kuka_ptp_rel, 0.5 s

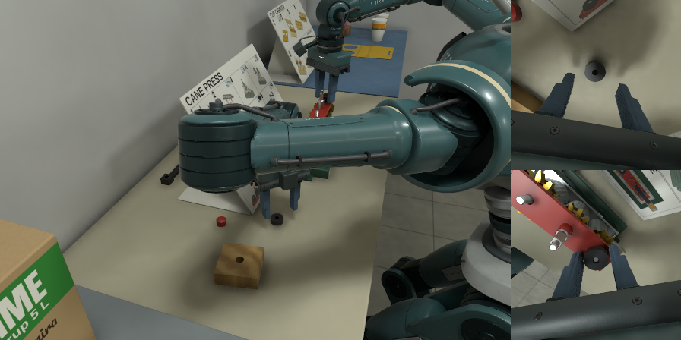R joints 112 25 -107 97 -71 80 167, 453 -75 166, 0 0 -100, 99 -16 0, 34. L joints 109 66 -125 134 84 -72 45, 318 251 47, -1 0 -100, -36 -93 0, 55. Torso joints 339. Base. Camera -116 742 570, 60 -58 -55, -71 -71 -2

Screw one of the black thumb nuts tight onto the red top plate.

R: PTP_REL {A1 -1.09, A2 0.32, A3 1.39, A4 -0.01, A5 -0.93, A6 0.97, A7 -12.15}
R: GRIP(39.1)
